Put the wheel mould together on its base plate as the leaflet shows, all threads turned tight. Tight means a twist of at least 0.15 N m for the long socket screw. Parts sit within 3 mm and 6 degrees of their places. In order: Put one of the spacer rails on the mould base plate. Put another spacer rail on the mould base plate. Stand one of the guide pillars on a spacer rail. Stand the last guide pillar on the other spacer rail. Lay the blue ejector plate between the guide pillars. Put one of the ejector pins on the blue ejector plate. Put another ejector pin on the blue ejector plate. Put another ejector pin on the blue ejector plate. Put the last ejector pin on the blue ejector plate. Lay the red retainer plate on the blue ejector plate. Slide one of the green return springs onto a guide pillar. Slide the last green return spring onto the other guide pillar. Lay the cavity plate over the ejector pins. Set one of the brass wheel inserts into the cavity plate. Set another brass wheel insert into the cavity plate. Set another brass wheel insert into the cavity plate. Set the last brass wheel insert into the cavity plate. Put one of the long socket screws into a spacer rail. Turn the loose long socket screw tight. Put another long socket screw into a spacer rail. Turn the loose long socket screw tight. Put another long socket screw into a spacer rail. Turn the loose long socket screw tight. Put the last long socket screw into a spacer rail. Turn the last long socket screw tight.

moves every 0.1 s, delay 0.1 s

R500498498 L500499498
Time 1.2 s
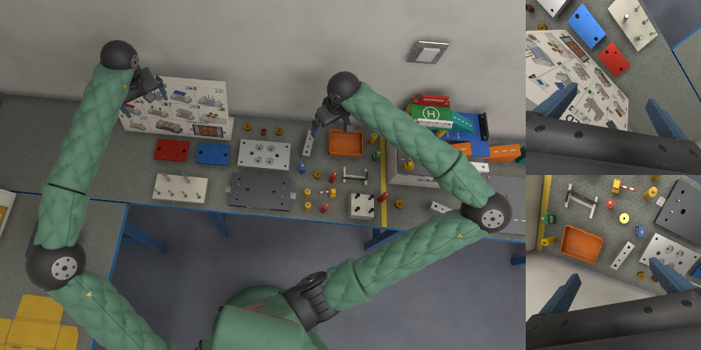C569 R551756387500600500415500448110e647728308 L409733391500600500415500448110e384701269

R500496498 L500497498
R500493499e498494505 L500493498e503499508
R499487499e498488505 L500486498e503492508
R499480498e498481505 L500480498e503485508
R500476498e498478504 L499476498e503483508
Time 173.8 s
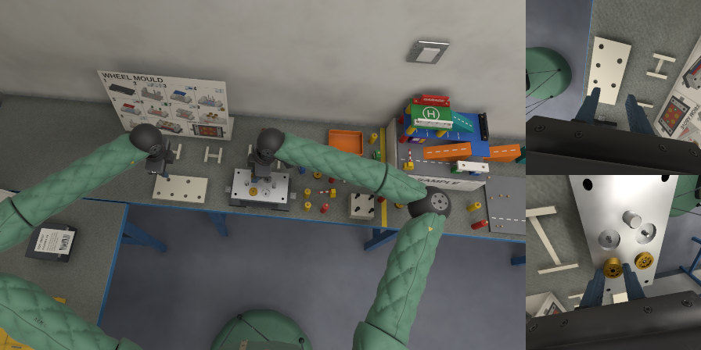C569 R490789356474596487501487401029e621750318 L419772356501600500509500600042e331702265

R501500498507509498500
R501500498507503499500
R501502498506500499500
R501502498505500500500
R501501499
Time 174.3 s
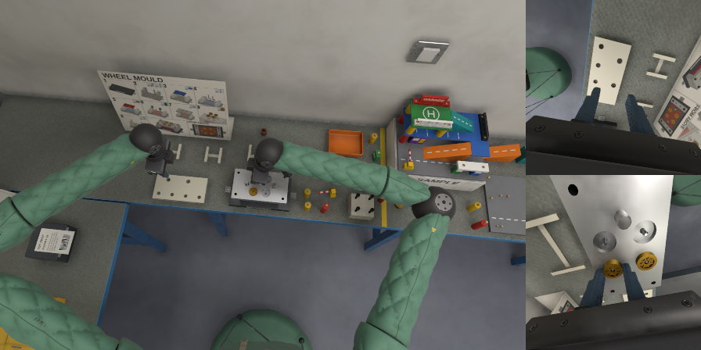C569 R490791356476597501490499400029e623748317 L419772356501600500509500600042e331702265

R501499499501500500500
hold
hold
R501499499500500500515
hold
hold
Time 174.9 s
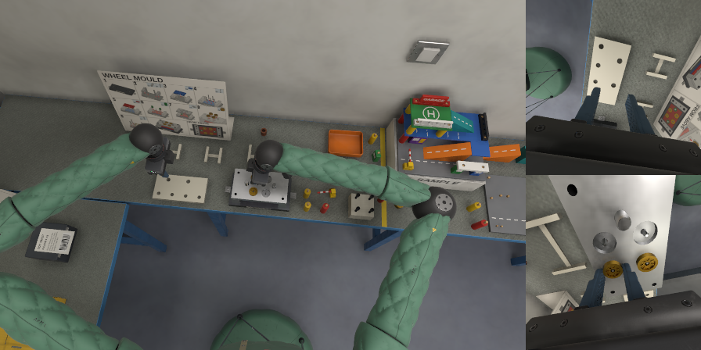C569 R490791356476597503490500400029e623748317 L419772356501600500509500600042e331702265

hold
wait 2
R501495499e496498502
R501488499e498494501
R503480499
R508476500
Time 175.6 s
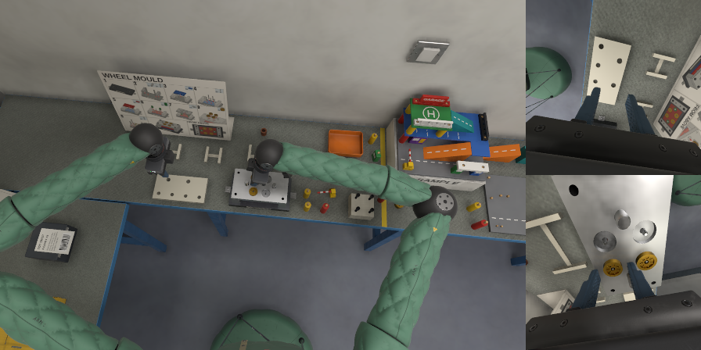C569 R490789356476597503490500400044e623745317 L419772356501600500509500600042e331702265

R518476502500500499500
R532486504500500497500
R543495506499500495500e520498488
R553498509499500493500e525496484
R556499509499500493500e525498483
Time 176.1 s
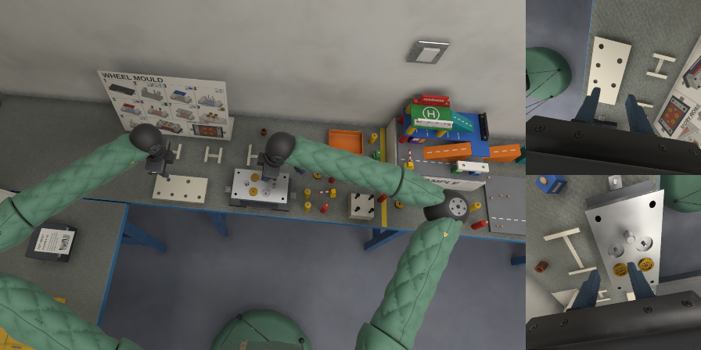C569 R502781358480598502490500400044e631742312 L419772356501600500509500600042e331702265

R557500509499500493500e525500482
R556498509500500493500e522498483
R558499510500500492500e522497482
R555503509499500493500
R549510507499500494500
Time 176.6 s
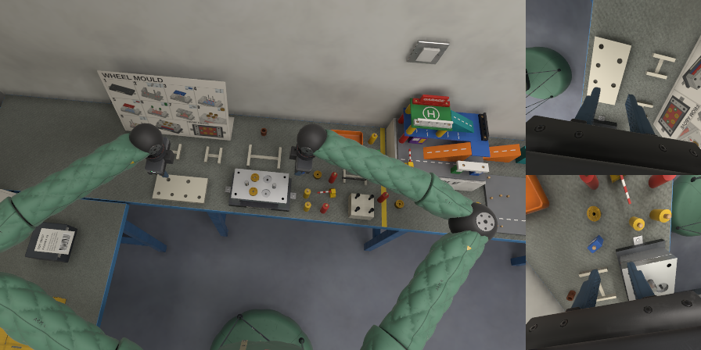C569 R531781363492600501490501400044e645739302 L419772356501600500509500600042e331702265

R539520506500500495500
R526531504500500496500
R515537502e502515499
R507535500
R502529499
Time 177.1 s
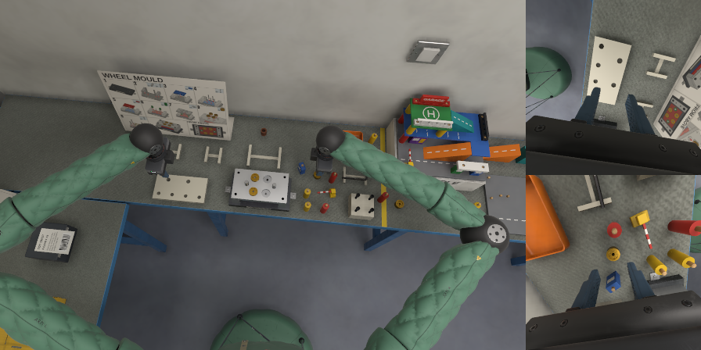C569 R549794367500600500490500400044e653744295 L419772356501600500509500600042e331702265

R500519499
R500510499
hold
hold
hold
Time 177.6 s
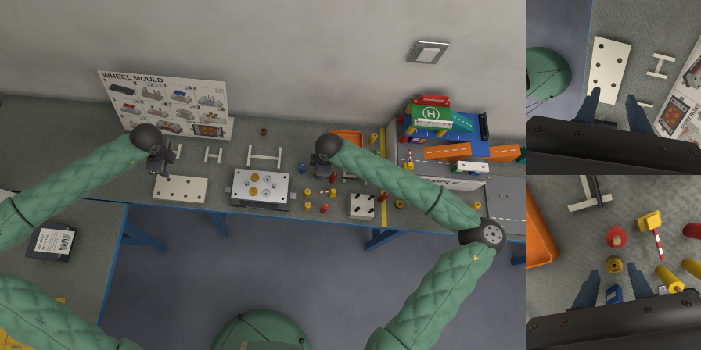C569 R549804367500600500490500400044e653748295 L419772356501600500509500600042e331702265

R500502499
R500506498
R500511498
R501513498
R501511499
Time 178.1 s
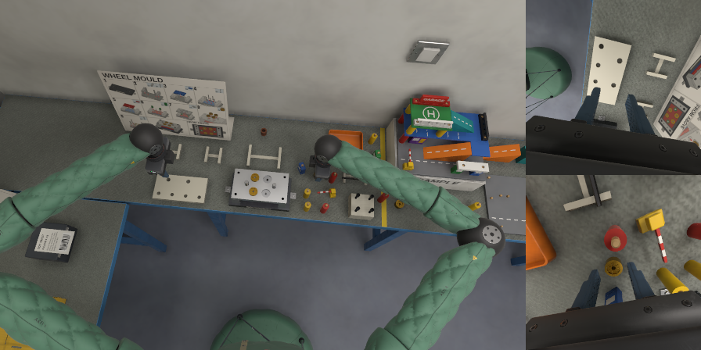C569 R549807366500600500490500400044e653750295 L419772356501600500509500600042e331702265

R501506499
R500502499
hold
hold
hold
R501498499500500500460
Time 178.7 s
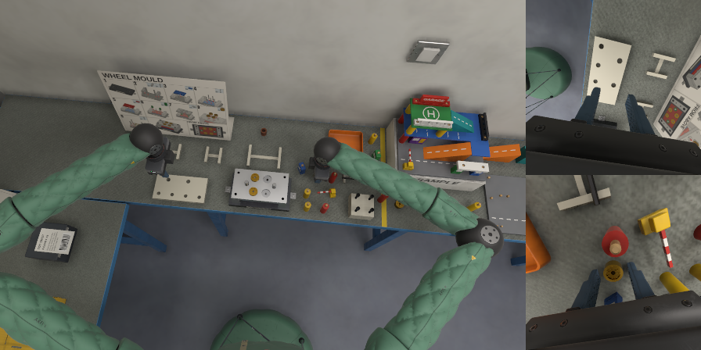C569 R549810366500600500490500400044e654751295 L419772356501600500509500600042e331702265

R501498499500500500460
R500499499500500500460
R500499499500500500490
R500495499500500500490
R500489499500500500490e498496503
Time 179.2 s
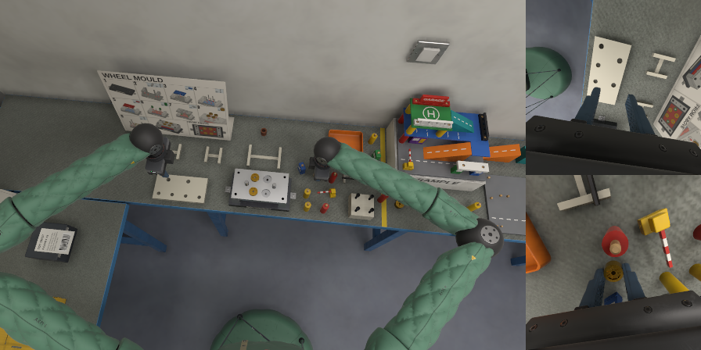C569 R549810366500600500490500400029e653751295 L419772356501600500509500600042e331702265

R500478499e497491503
R501467499e496487503 Le504501507
R500457499e495484504
R499451499e495482504
R494452496500498500500
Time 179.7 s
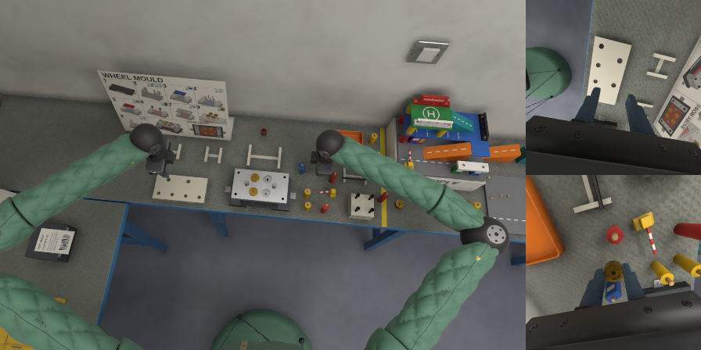C569 R549795366500600500490500400029e653745295 L419773356501600500509500600042e331702265

R487458493501496499500
R478471488502493499500
R470481483503490499500
R463489480503488499500e478492518
R457494477503487498500
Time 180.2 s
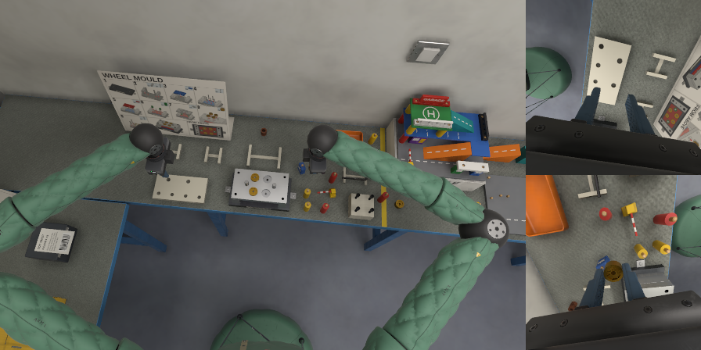C569 R539779361501600503502503400029e649738298 L419773356501600500509500600042e331702265

R454497476503487498500
R454498475504487499500
R455499476504487500500e471498521
R455499476504487500500e469497521
R460499478503489500500e471498519
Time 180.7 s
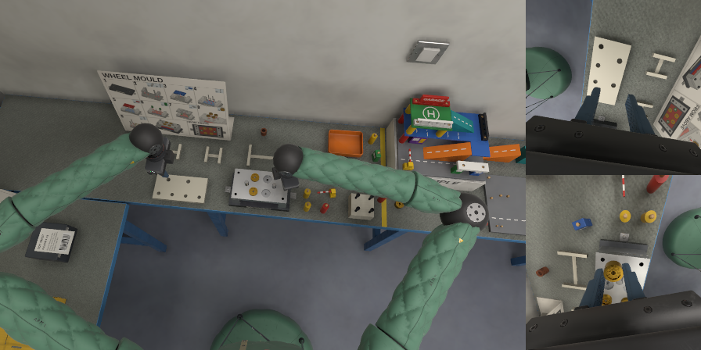C569 R515779349502599510525509404029e636734308 L419773356501600500509500600042e331702265

R466500481502491500500
R476505486502494500500
R486513491501497500500
R494516495
R498514498
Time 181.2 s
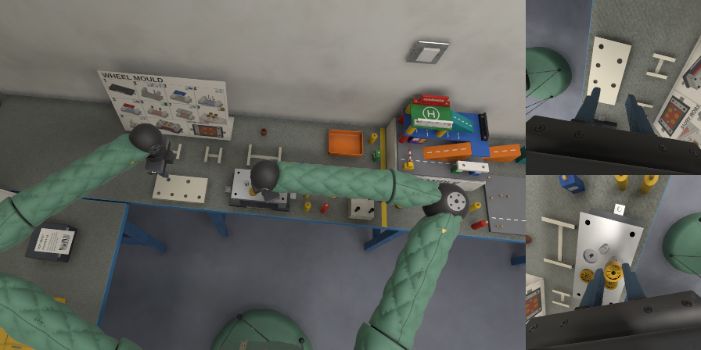C569 R501783342502599514536512408029e625734315 L419772356501600500509500600042e331702265

R500508499
hold
hold
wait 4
R502499499
hold
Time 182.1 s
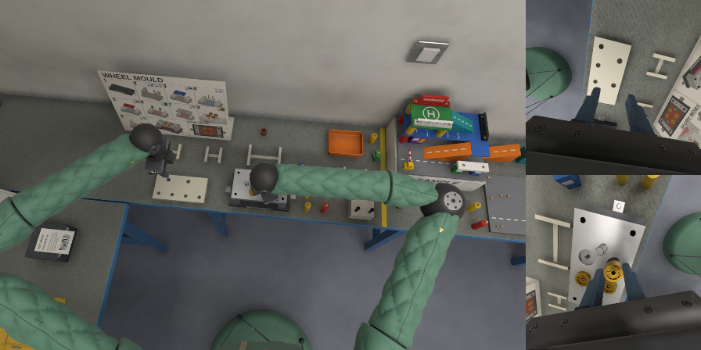C569 R501786342502599514536512408029e624736316 L419772356501600500509500600042e331702265

hold
hold
R501500499
R501503499
R501505499
R500505499
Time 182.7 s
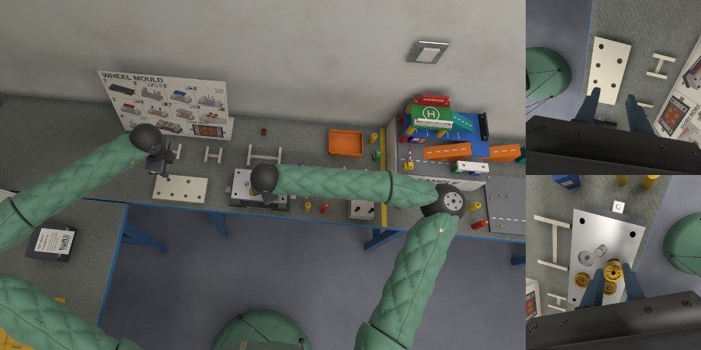C569 R501787342502599514536512408029e624737316 L419772356501600500509500600042e331702265

R500504499500505501500
R501502499500511502500
R501501499501516503500e498503501
R501500498501518503500
R501499498500518502500
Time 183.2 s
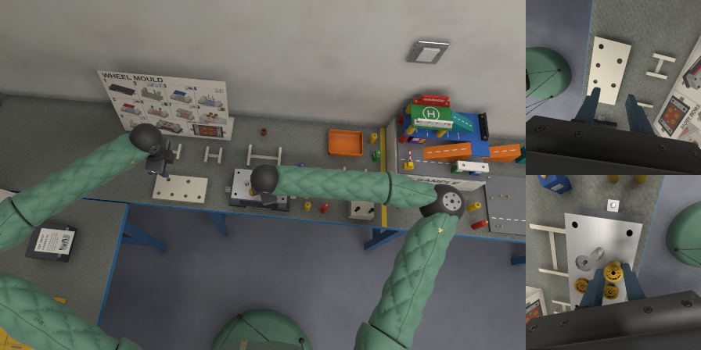C569 R501789342501599514523513404029e625738316 L419772356501600500509500600042e331702265

R501499498499517502500
R501499499497516502500
R501500499495514503500
R501501500493509502500
R501501500493503501500
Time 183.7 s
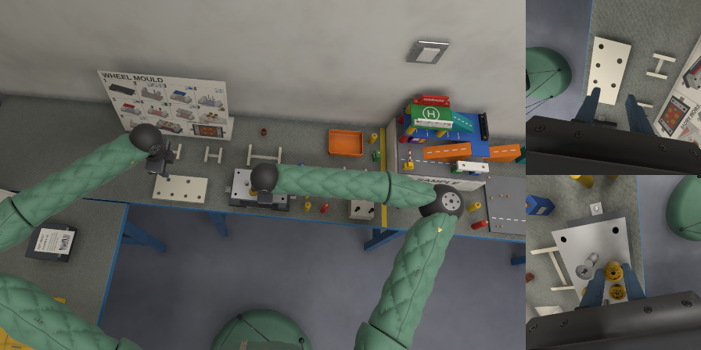C569 R501790342501600510494510401029e624740316 L419773356501600500509500600042e331702265

R501501500494500501500
R501502499495500501500
hold
hold
hold
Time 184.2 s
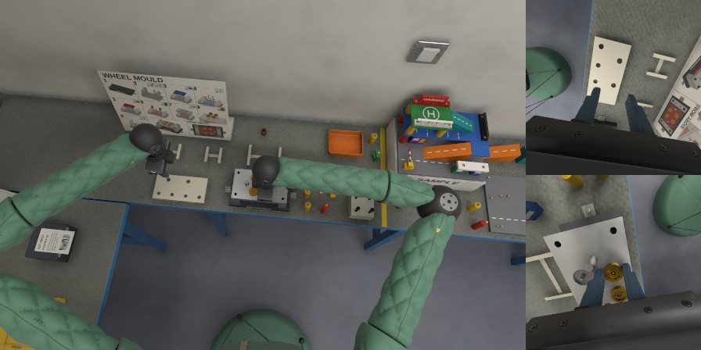C569 R501791342500600500491500400029e624742316 L419772356501600500509500600042e331702265

hold
R501500499500500500515
hold
hold
hold
R501495499e498498501
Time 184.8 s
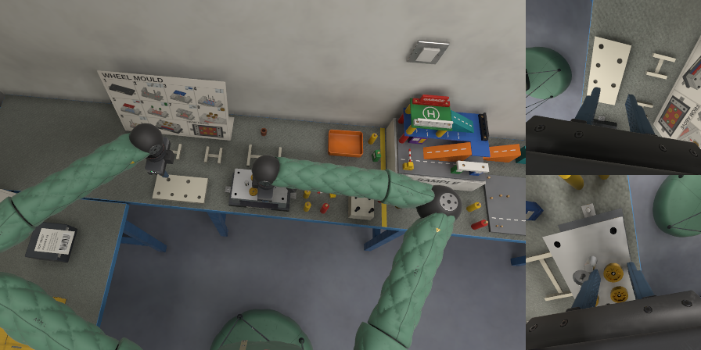C569 R501792342500600500491500400044e624742316 L419773356501600500509500600042e331702265

R501488499e497494501
R502481499e499492500
R506475499
R515476499
R527485498
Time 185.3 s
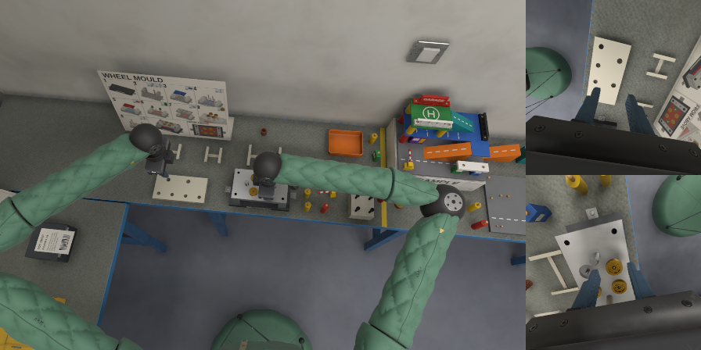C569 R503784342500600500490500400044e625738315 L418772356501600500509500600042e331702265

R539493498
R548497498e536505476
R554498498e540504471
R554498497e539504469
R553499497
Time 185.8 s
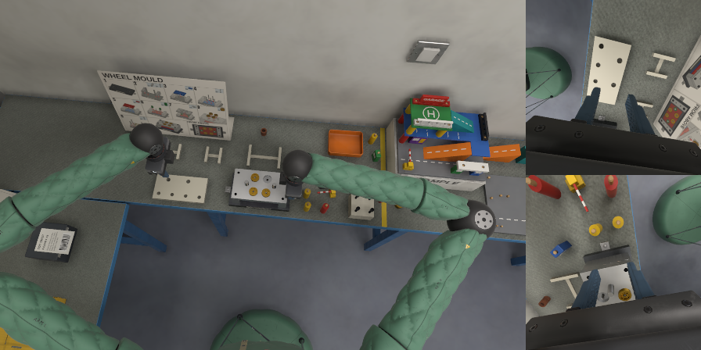C569 R525781341500600500491500400044e642738304 L419772356501600500509500600042e331702265

R553499498
R554499498
R555499498e534506463
R553499498e530503464
R553498498
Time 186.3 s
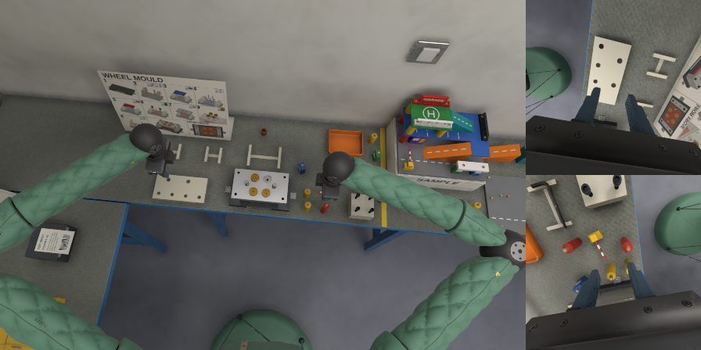C569 R553781341499600500491500400044e662741284 L419772356501600500509500600042e331702265

R553498498
R554499498
R552499498
R554499498e519504465
R552499497e517502466
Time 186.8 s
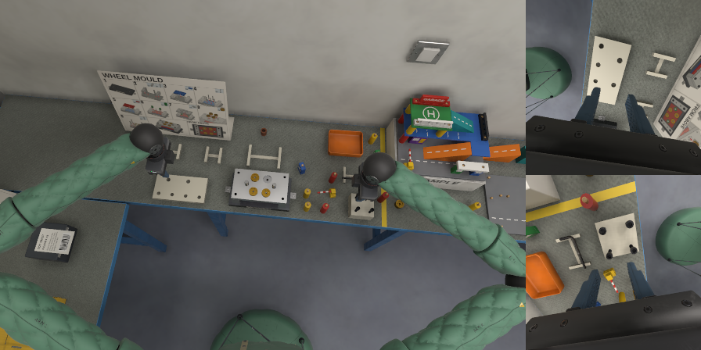C569 R581781340499600500491500400044e677744263 L419772356501600500509500600042e331702265

R552498497
R552499497
R553499498
R550504498
R545511498
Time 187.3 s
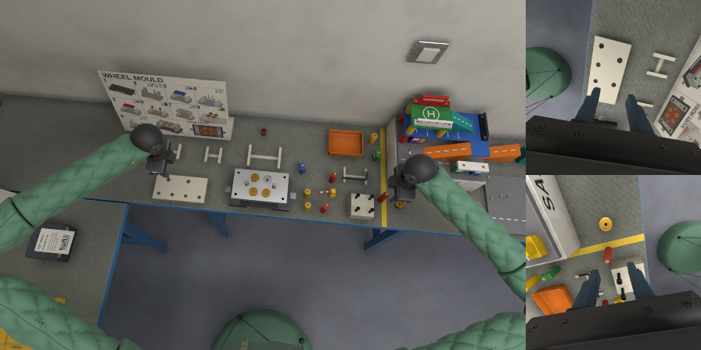C569 R609782339499600500491500400044e686746243 L419772356500600500509500600042e331702265

R535521498
R524532499
R512536500
R504534499e500504500 Le503501505
R501526498
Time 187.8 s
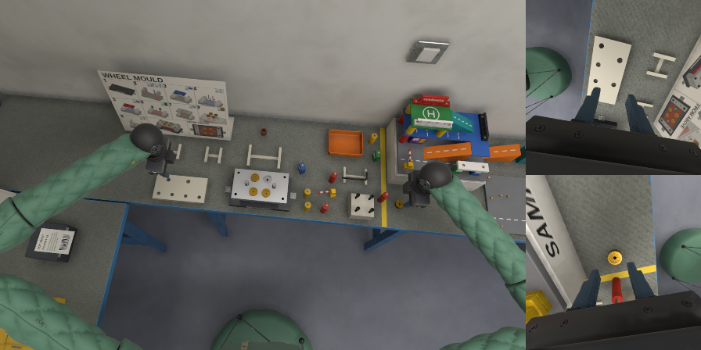C569 R623797339500600500491500400044e690750232 L419772356500600500509500600042e331702265

R499516499
R499509499
hold
hold
hold
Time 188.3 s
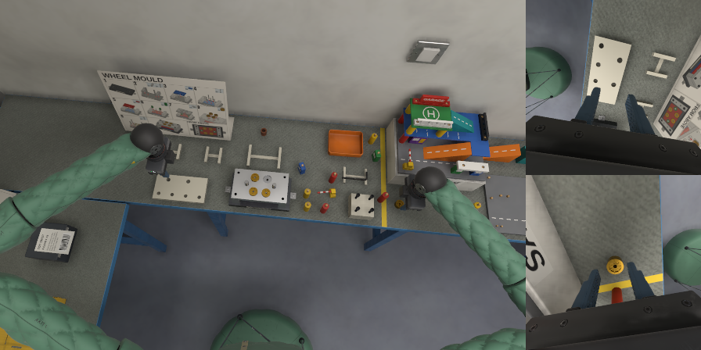C569 R623804339500600500491500400044e690750231 L419772356500600500509500600042e331702265

hold
hold
R498498499
R497498499
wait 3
R499501498
R499506498
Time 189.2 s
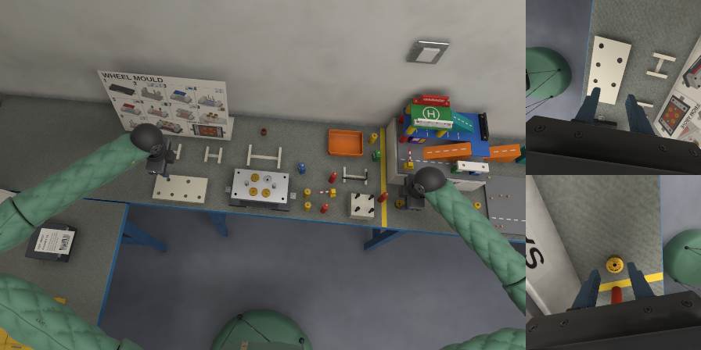C569 R622804339500600500491500400044e690750232 L419772356500600500509500600042e331702265

R499510498
R499512498
R499510498
R499506498
R499502499
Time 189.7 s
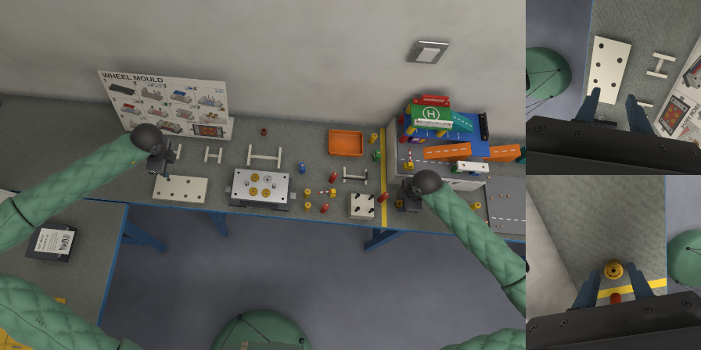C569 R622809338500600500491500400044e690751231 L419772356500600500509500600042e331702265

hold
hold
hold
R499498499500500500460
R499498499500500500460
R499498499500500500461
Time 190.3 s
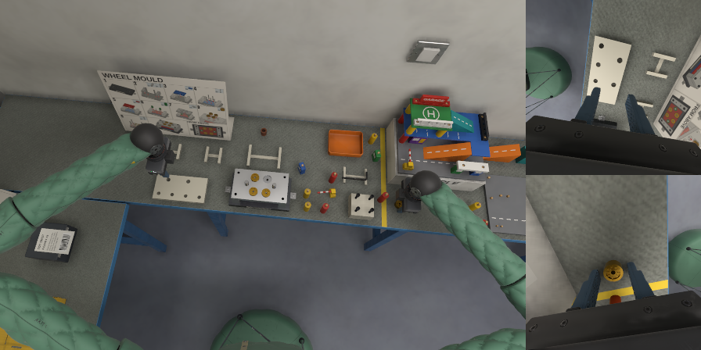C569 R622810338500600500491500400039e690752231 L419772356500600500509500600042e331702265

hold
R499494499
R499487499
R499476499
R500463499
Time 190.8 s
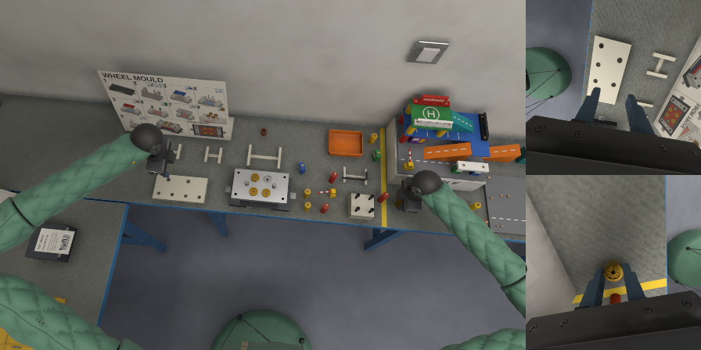C569 R622808338500600500491500400029e690751231 L419772356500600500509500600042e331702265

R498452499
R496447500
R488450501e494489519
R479459503499501499500e493489525
R466472504499503499500e489490534
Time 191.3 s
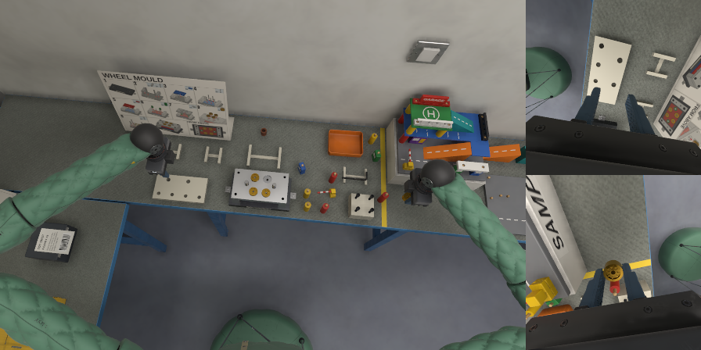C569 R620786339499600500490500400029e689748234 L419772356500600500509500600042e331702265

R454485505499505499500
R447493506498506499500
R444497506498507500500
R445498506498507500500e478495548
R444498507499507500500e476494548
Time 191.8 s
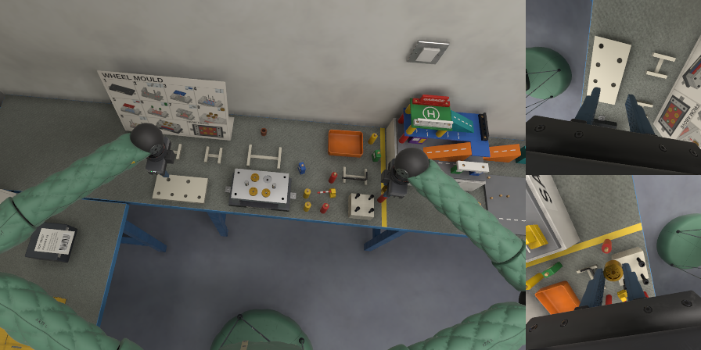C569 R598779342501600497482497402029e683744252 L419772356500600500509500600042e331702265

R445497507499506500500e473493548
R445498506498506500500
R444498506498507500500
R445498507498507500500
R445499506498507500500e464496546
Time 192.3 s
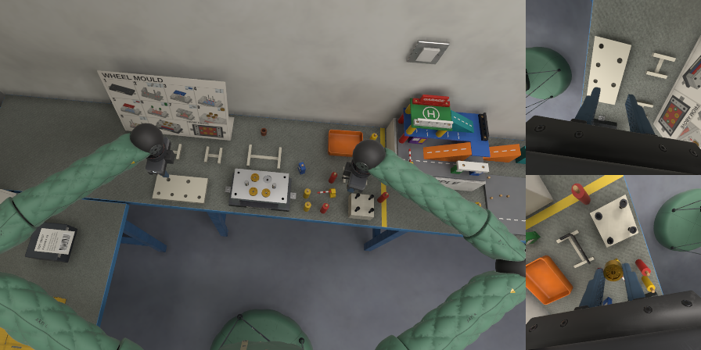C569 R569778346501600494470495405029e669741275 L419772356500600500509500600042e331703265

R444499506498507500500e463495544
R444498507499506500500e460495543
R445498507499506500500e459498541
R446498507498507501500e457498539
R446499506498507501500e457498536
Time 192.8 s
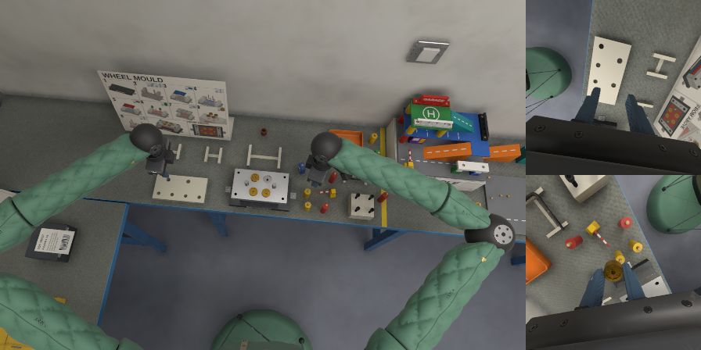C569 R540778350501600490459492409029e651738297 L419772356501600500509500600042e331702265

R447499506498507500500
R446498506499506500500
R451498506499505501500
R457499505499504501500e461502524
R467504503e469502518
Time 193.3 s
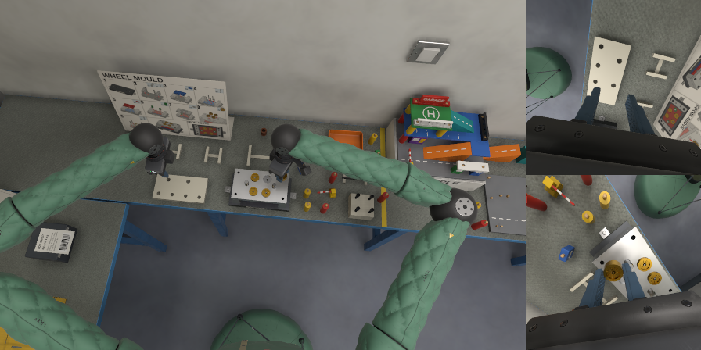C569 R512779353500599487448488415029e629736313 L418773356501600500509500600042e331702265

R479512502
R490517501
R497515500500501500500
R500508499
R501503499
